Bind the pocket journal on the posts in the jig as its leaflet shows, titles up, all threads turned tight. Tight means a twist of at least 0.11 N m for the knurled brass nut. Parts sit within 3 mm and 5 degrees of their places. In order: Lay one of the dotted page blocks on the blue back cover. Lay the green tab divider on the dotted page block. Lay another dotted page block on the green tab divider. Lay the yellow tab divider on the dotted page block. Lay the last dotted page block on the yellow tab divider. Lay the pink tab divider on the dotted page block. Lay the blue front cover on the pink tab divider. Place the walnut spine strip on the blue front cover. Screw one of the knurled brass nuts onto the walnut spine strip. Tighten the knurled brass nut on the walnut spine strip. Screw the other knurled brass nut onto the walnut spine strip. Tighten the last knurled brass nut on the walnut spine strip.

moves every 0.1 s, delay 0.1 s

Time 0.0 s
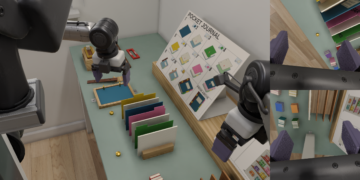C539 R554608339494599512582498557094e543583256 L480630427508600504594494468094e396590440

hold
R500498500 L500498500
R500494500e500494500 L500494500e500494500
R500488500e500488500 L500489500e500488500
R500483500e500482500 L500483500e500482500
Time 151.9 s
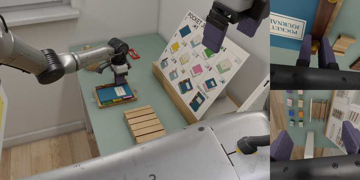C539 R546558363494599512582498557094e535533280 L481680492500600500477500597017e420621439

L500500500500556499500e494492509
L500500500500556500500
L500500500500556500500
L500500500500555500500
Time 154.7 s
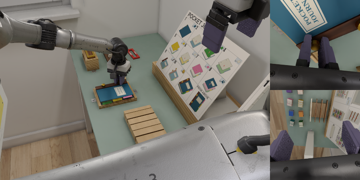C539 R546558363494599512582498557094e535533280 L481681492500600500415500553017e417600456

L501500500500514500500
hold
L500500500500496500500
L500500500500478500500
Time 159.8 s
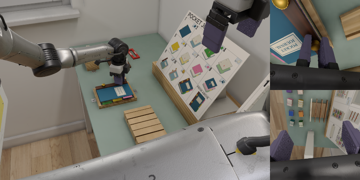C539 R546558363494599512582498557094e535533280 L481681492500600500553500585017e418617444

L500500500500556500500
L500500500500556500500e498492506
L499500500500555500500
L500500500500555500500
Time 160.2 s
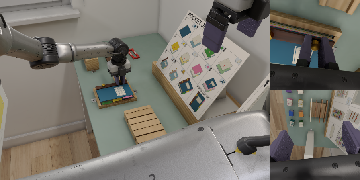C539 R546558363494599512582498557094e535533280 L481681492500600500597500522017e417613447

L500500500500556499500
L499500500500556499500
L500500500500556500500
L500500500500556500500e499495503
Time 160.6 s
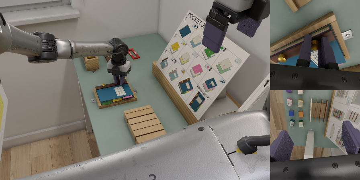C539 R546558363494599512582498557094e535533280 L481681492500600500585500447017e416609450

L500500500500556500500
L500500500500556500500
L500500500500555500500
L500500500500555500500
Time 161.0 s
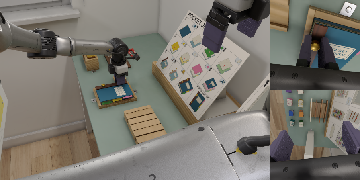C539 R546558363494599512582498557094e535533280 L481681492500600500522500402017e416607452

L500500500500556500500
L500500500500556500500
L500500500500556500500
L500500500500556500500e500497502
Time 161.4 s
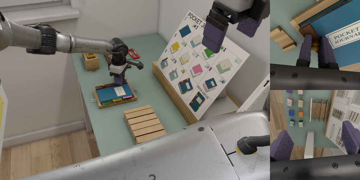C539 R546558363494599512582498557094e535533280 L481681492500600500447500415017e416604453

L500500500500556500500
L500500500500555500500
L500500500500555500500
L500500500500556500500
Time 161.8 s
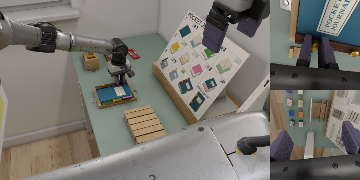C539 R546558363494599512582498557094e535533280 L481681492500600500403500477017e416602455

L500500500500556500500
L500500500500556500500
L500500500500552500510
L500500500500534500507
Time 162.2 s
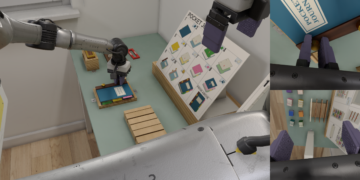C539 R546558363494599512582498557094e535533280 L481681492500600500415500553017e417600456

L500500500500514500500
hold
L500500500500496500500
L500500500500478500500e499505497
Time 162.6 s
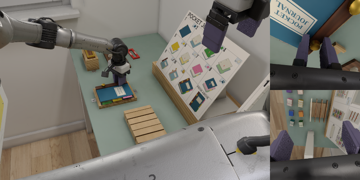C539 R546558363494599512582498557094e535533280 L481681492500600500428500569024e417600456

L500500500500458500500
L500500500500447500500
L500500500500444500500
L500500500500444500500
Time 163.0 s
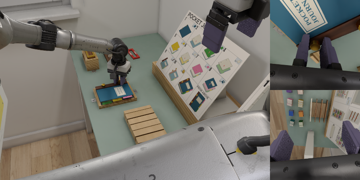C539 R546558363494599512582498557094e535533280 L481681492500600500402500519024e416602455

L500500500500444500500
L500500500500444500500
L500500500500444500500
L500500500500445500500e499508495
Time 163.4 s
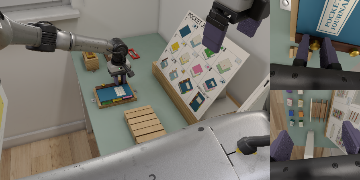C539 R546558363494599512582498557094e535533280 L481681492500600500418500443024e416603454

L500500500500445500500
L500500500500444500500
L500500500500444500500
L500500500500444500500
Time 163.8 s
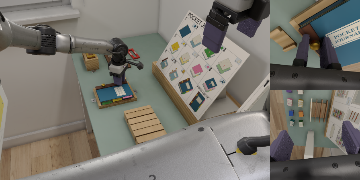C539 R546558363494599512582498557094e535533280 L481681492500600500482500402024e416606452

L500501499500444500500
L500500500500444500500e500508494
L500500500500445500500
L500500500500445500500
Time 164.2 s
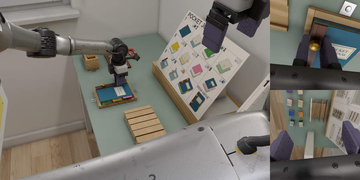C539 R546558363494599512582498557094e535533280 L481681492500600500557500418024e416609450

L500500500500444500500
L500500500500444500500
L500500500500444501500e502510492
L500500500500444501500
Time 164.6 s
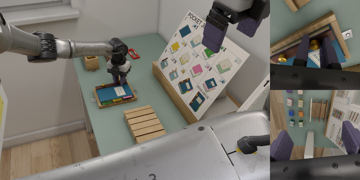C539 R546558363494599512582498557094e535533280 L481681492500600500598500482024e416612448

L500501500500444500500
L500500500500445500500
L500500500500445500500
L500500500500444500500e505511490
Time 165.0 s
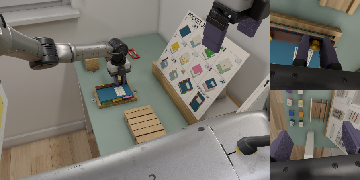C539 R546558363494599512582498557094e535533280 L481681492500600500582500557024e417615445

L500500500500444500500
L500501499500445500500
L500500500500445501500
L500500500500444501500
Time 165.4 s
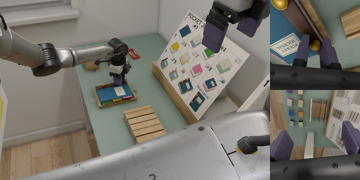C539 R546558363494599512582498557094e535533280 L481681492500600500518500598024e419619441

L501500500500448500500
L500500500500466500500
L500500500500486500500
hold
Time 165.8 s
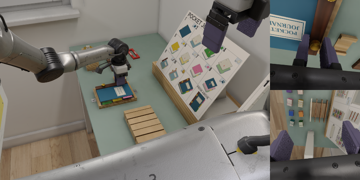C539 R546558363494599512582498557094e535533280 L481681492500600500459500591024e421621438

L500500500500500500476
hold
hold
hold
hold
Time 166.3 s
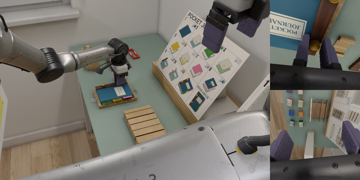C539 R546558363494599512582498557094e535533280 L481681492500600500459500591018e421621438

hold
hold
hold
L500500500500522500500e498499502
L500500500500544500500
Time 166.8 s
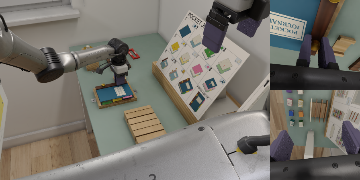C539 R546558363494599512582498557094e535533280 L481681492500600500468500595017e421621439

L500500500500555500500
L500500500500556500500
L500500500500556500500
L500500500500556500500
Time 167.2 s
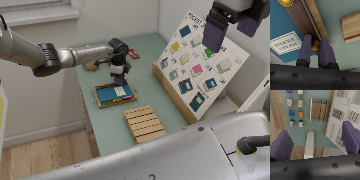C539 R546558363494599512582498557094e535533280 L481681492500600500544500590017e418617443

L500500500500555500500e497492507
L500500500500555500500
L500500500500556500500
L500500500500556500500
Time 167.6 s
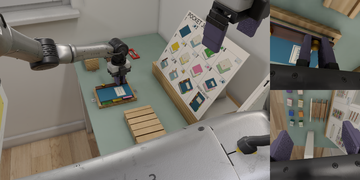C539 R546558363494599512582498557094e535533280 L481681492500600500595500532017e417613446

L500500500500556500500
L500500500500555500500
L500500500500556500500e499494505
L500500500500556500500
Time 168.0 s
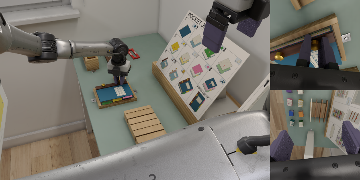C539 R546558363494599512582498557094e535533280 L481681492500600500590500456017e416610449

L500500500500556500500
L500500500500555500500
L500500500500556500500
L499500500500556500500
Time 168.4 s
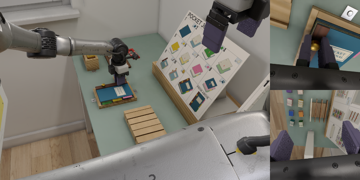C539 R546558363494599512582498557094e535533280 L481681492500600500532500405017e416607451

L499500500500556500500e500496503
L499500500500555500500
L500500500500556500500
L500500500500556500500
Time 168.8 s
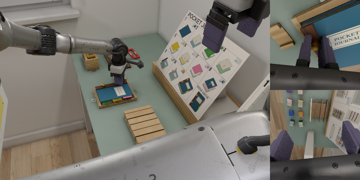C539 R546558363494599512582498557094e535533280 L481681492500600500456500410017e416605453

L500500500500556500500
L500500500500556500500
L500500500500556500500
L500500500500556500500
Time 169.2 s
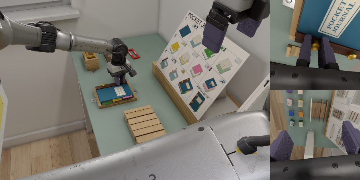C539 R546558363494599512582498557094e535533280 L481681492500600500405500469017e416602454

L500500500500555500500e500498501
L500500500500555500500
L500500500500556500500
L500500500500553500510
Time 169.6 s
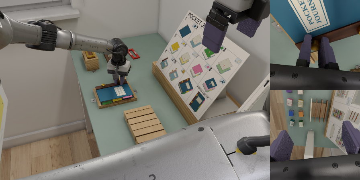C539 R546558363494599512582498557094e535533280 L481681492500600500411500545017e417601455

L500500500500534500507
hold
L500500500500502500500
hold
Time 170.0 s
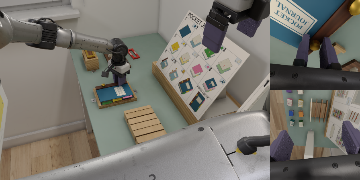C539 R546558363494599512582498557094e535533280 L481681492500600500428500569024e417600456

hold
L500500500500496500500
L500500500500479500500
L500500500500459500500
L500500500500448500500
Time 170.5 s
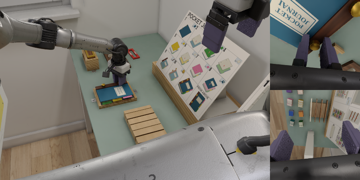C539 R546558363494599512582498557094e535533280 L481681492500600500416500555024e417600455

L500500500500445500500
L500500500500445500500e499507496
L500500500500445500500
L500500499500445500500
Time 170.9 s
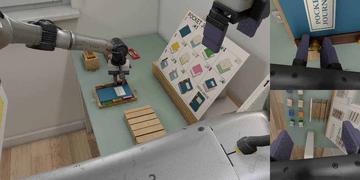C539 R546558363494599512582498557094e535533280 L481681492500600500402500481024e416603454

L500500500500445500500
L500500500500445500500
L500500500500445500500
L500500500500445500500e500507496
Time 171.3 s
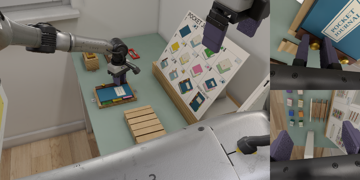C539 R546558363494599512582498557094e535533280 L481681492500600500443500418024e416604453

L500500500500445500500
L500501500500445500500
L500500500500445500500
L500500500500445500500
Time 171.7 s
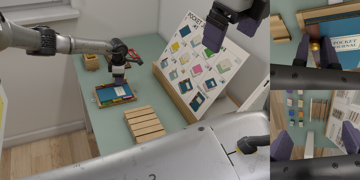C539 R546558363494599512582498557094e535533280 L481681492500600500517500402024e416607452

L500500500500445500500e501509494
L500500500500445500500
L500500499500445500500
L500500500500446500500
